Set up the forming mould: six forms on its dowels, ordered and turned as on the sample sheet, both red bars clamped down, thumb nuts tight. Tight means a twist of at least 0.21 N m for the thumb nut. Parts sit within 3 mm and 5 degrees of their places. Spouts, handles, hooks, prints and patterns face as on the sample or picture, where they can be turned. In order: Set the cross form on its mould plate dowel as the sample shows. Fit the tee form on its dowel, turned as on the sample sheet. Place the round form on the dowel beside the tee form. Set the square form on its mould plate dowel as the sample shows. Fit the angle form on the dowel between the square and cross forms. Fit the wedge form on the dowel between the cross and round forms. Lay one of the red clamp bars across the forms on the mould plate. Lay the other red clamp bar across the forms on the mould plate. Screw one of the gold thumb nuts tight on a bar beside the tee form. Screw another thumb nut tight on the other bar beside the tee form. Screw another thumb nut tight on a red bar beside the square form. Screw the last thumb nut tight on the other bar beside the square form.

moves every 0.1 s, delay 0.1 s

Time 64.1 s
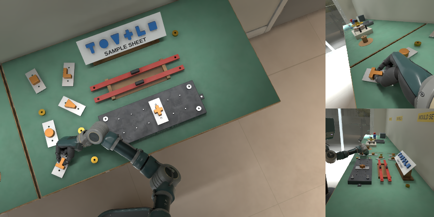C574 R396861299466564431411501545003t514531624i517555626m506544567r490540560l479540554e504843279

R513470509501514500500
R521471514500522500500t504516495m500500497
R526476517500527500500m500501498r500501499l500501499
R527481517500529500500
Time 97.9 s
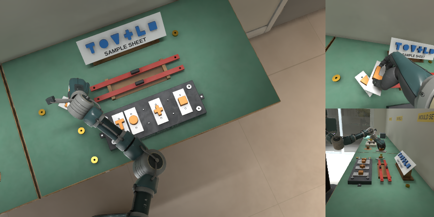C574 R408837364465594500499500600025t515518624i515571625m506545563r490542556l478542550e488813290

hold
hold
hold
hold
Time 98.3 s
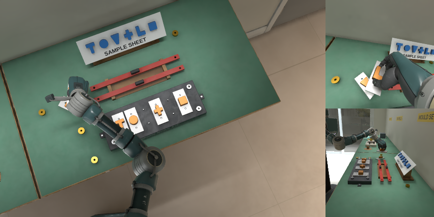C574 R407837365466594500499500600025t515518624i515571625m506545563r490542556l478542550e488814291

hold
hold
hold
hold
R512498497500499500500
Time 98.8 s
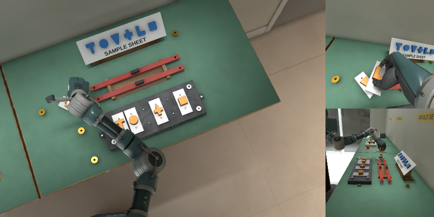C574 R408837365465594500499500600025t515518624i515571625m506545563r490542556l478542550e489814291

R528497496500497500500
R547497495500495500500
R558498494500493500500
R565498493500493500500
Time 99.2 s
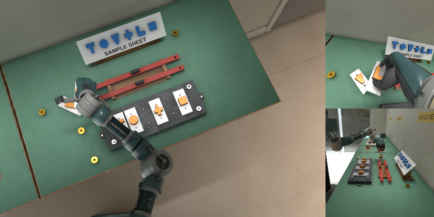C574 R421836364465594498494500600025t515518624i515571625m506545563r490542556l478542550e503815286

R566498493500492500500e549495477
R567498493500492500500
R567499493500492500500
R567500493500492500500
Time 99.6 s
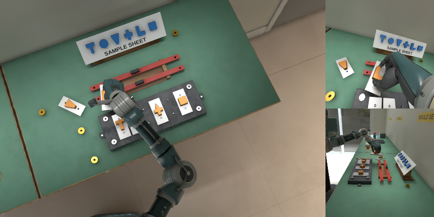C574 R449836362466594494483500599025t515518624i515571625m506545563r490542556l478542550e522813276

R567501493500492499500
R567503493500492499500
R567505492500492500500
R566508493500493500500
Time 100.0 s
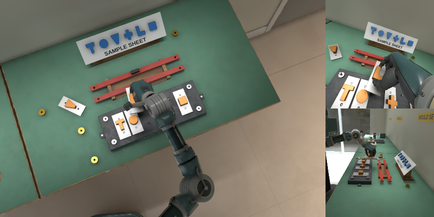C574 R474837360467594491474500597025t515518624i515571625m506545563r490542556l478542550e532811268

R564511493500493500500
R556516494500493499500e509497490
R545520495500494499500e505499494
R527522497
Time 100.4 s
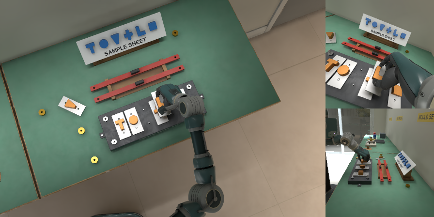C574 R500842357468594488465500594025t515518624i515571625m506545563r490542556l478542550e538810261

R512520498
R502512499500499500500
hold
hold
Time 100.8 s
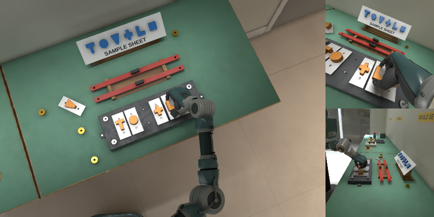C574 R508850357468594487462500592025t515518624i515571625m506545563r490542556l478542550e538811260

R499498498
hold
R498500500501501497500
R497501501502501495500
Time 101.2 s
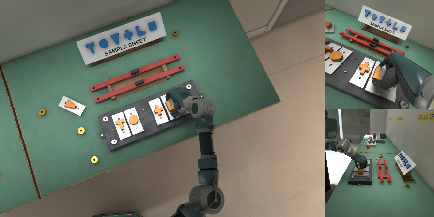C574 R508851357468594487461500592025t515518624i515571625m506545563r490542556l478542550e539811260

R497503501502501496500
R499503500
R499504499
R499503499
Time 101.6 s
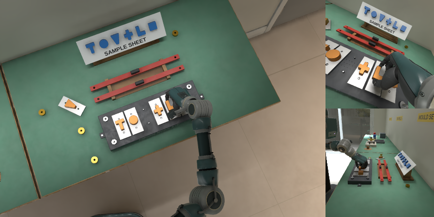C574 R508852358473596489462500593025t515518624i515571625m506545563r490542556l478542550e539812260

R499504499t502516497i501485497r500501500
R499505499
R499505499
R500504499
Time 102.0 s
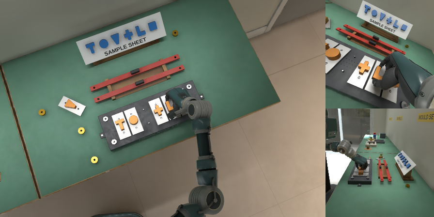C574 R508854357472595489462500593026t516518624i515571625m506545563r490543556l478542550e538813260

R499499499
hold
hold
R500499499
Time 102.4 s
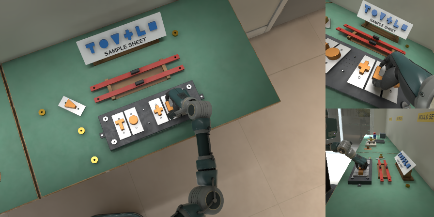C574 R508854357472595489462500593026t516517624i515571625m506545563r490543556l478542550e538813260

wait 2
R500498499t501514498i502488498
Rt500505499i500496499
Rt500499500i499500500
R498495499t500499500i500501500
R493487499500501500500t500498500i500502500
R485480499499503501500t500498500i500502500
R467480499499507503500t500496500i500506500m500500501r500500501l500500501
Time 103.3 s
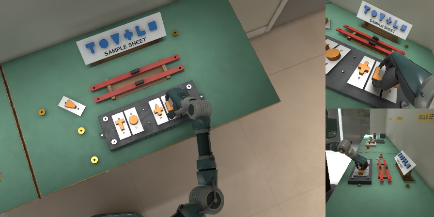C574 R507852358472595489463500593029t516515624i515573625m506545563r490543556l478542550e538812260

R450484499498511504500i500507500m500499505r500498504l500498504
R439489499498513505500t499499500m500498507r500499503l501497504
R436492500499514506500t499501500m500498508r500498506l501499503
R436495500499515507500m500500506r500500504l501500502
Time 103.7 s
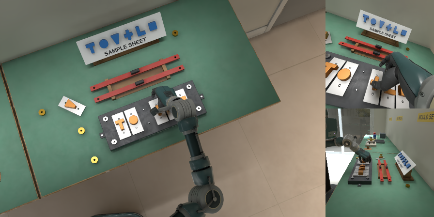C574 R489845358466594491475500597035t516511624i514580625m506544567r490541559l478540554e537812261

R435497499499515507500r500500504
R435498499500515507500i501500500m500501502r500500502l500500502
R434499499500515507500m500500501r500500502
R435501499500515507500r500500502l500500502
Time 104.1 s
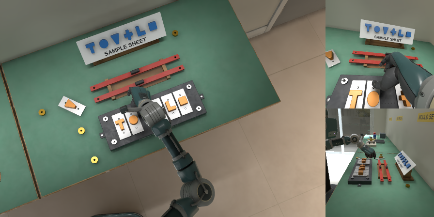C574 R463844358456590498496500600035t515513624i515581625m506544573r490541564l478540556e530818266

R435502499500515507500e463518519
R435504499501515506500r500499501l501500502e459519518
R435504499502515506500e453520517
R435507499502515506500e448521514
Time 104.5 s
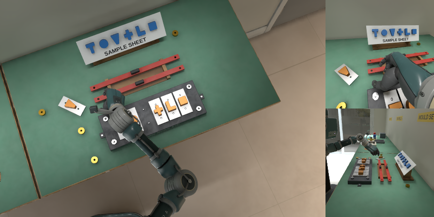C574 R436845358449585508517500599034t515513624i515580625m506544574r490541566l478540558e515825274

R438509499502514506500l500499501e446519511
R445512499502513505500e450517506
R455514499502511504500e458514502
R471516499501507503500
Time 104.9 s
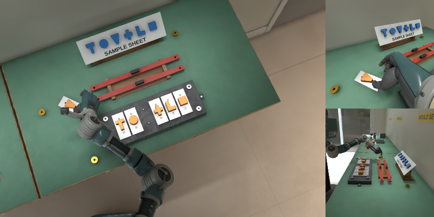C574 R410848358445581521535500594034t515513624i515580625m506544574r490540566l478539560e494833278

R485517499501503502500
R495511499
hold
hold
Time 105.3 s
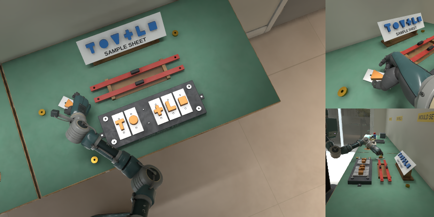C574 R402854358444579525541500591034t515513624i515580625m506544574r490540566l478539560e486837277

R498504500t500503500i500497500
R498509500t500505500i500495500
R499513500t500505500i500495500
R499513500t500504500i500495500
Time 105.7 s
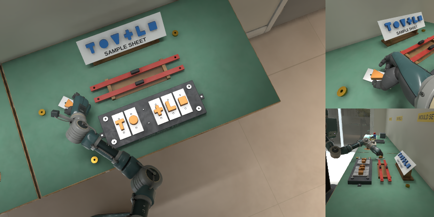C574 R402857358444579525541500591029t515516624i515577626m506544574r490540566l478539560e485838276

R499512500t500504500i500495500
R499509499t500504500i500495500
R500505499t500504500i500495500
R500502499t500504500i500495500
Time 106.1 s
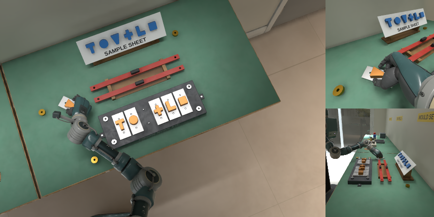C574 R402861358444579525541500591023t515520624i516572626m506544574r490540566l478539560e485839275

Rt500504500i500495500
Rt500504500i500495500
Rt500504500i500495500
Rt500505500i500494500
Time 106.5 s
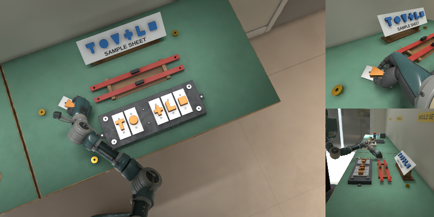C574 R402862358444579525541500591015t516525624i516566626m506544574r490540566l478539560e485839275

Rt499505500i499499500
Rt500504499i500495498
Rt501509497i502489496m500500498r500501498l501501498
Rt501514496i503483495m500500497r500500497
R499497499t501516496m500500497r500500497l501500497
R500488498t501516496i502484495m500500497r500500497l501500497
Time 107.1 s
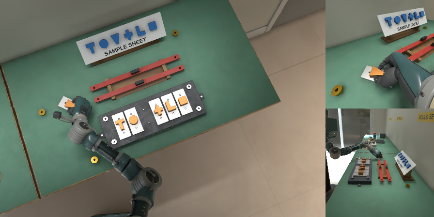C574 R402862358444579525541500591010t515527624i516562626m506544571r490540563l479540558e485839275

R505477497500501500500m500500497r500500497e505492506
R520468494500506500500m500500497r500500497l500500498e514491505
R536466491500510500500m500500497r500500497l500500498
R549469489500513500500
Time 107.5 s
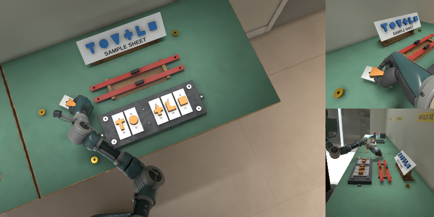C574 R410851357446579529548500588010t515528624i515562626m506544568r490540560l479540554e490837276

R556475488500515500500m500500497r500501497l500501498
R559481487500516499500e532498489
R560485487500517499500m500500497l500501498e533497487
R560489487500517500500e533497485
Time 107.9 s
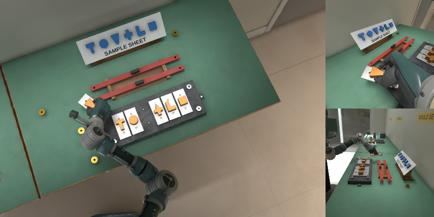C574 R430843353452579539563500577010t514528624i515562626m506544565r490541557l478541552e500837273

R560492487500517500500t503516496m500501498r500501499l500501499e532498483
R561495487500517500500e531498481
R561498487500517500500e530497479
R560502487500517500500t502516495r499502499e530497477
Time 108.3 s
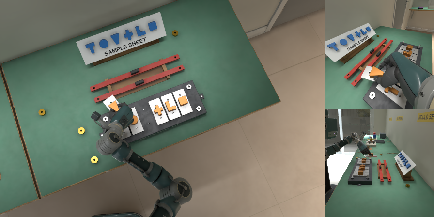C574 R459840349464578550582500558011t515528625i515562626m507545562r490542556l478542551e516835264

R557507488500516499500e528497476
R548513490500514499500e523499477
R537518492500511500500
R521520495500506500500
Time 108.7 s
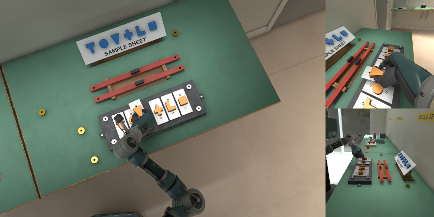C574 R480845345475579556591500541011t515528624i515562626m507545562r490543556l478542551e526835255

R510518497
R502512499500501499500
hold
R498499499
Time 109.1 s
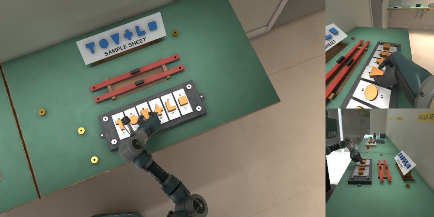C574 R483851345476579557592500539011t515528624i515562626m507545562r490543556l478542551e527836252

hold
hold
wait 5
R500500500
R500501500501501500500
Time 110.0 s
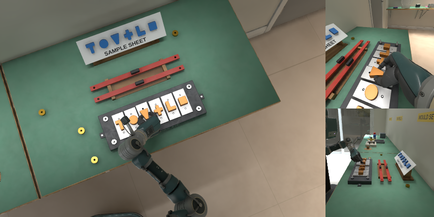C574 R483851345477579557592500538011t515528624i515562626m507545562r490543556l478542551e527836252

R500503499
R499504499
R499504499500500500500
R499504499
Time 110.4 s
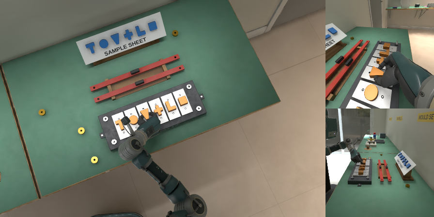C574 R483853345477578558593499538011t515528624i515562626m507545562r490543556l478542551e526837251

R499504499
R499505499
R499505499
R499504499
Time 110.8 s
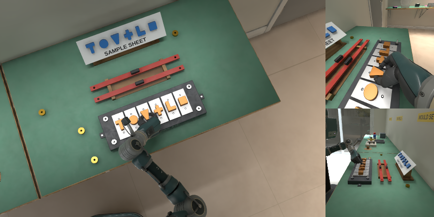C574 R483854345477578558593499538011t515528624i515562626m507545562r490543556l478542551e526838250

R499499499
hold
hold
R499499499
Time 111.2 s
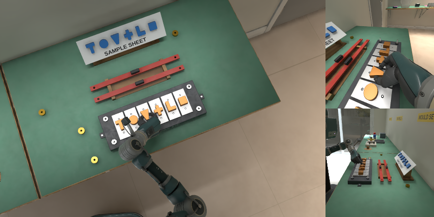C574 R483854345477578558593500538011t515528624i515562626m507545562r490543556l478542551e526838251

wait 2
Rt502510498i502490497
R499498500t500502499i500498499
R499497500t500499500i500501500
R499495500t500499500i500501500
R498485503t501499500i500501500
R497476510t501498500i500502500
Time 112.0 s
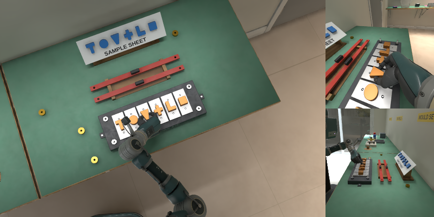C574 R483853346477578558593500538014t514526624i515564626m507545562r490543556l478542551e526837252

R493472528t501494500i500508500m500500502r500499502l500499501
R489476546t500489500i500513500m500497504r501496503l500500503e476489539
R485484559499499500500t500485500i500516500m500498507r500499505l500499503e469487543
R485493561i500512500m500499507r500499504l501498506e466487540
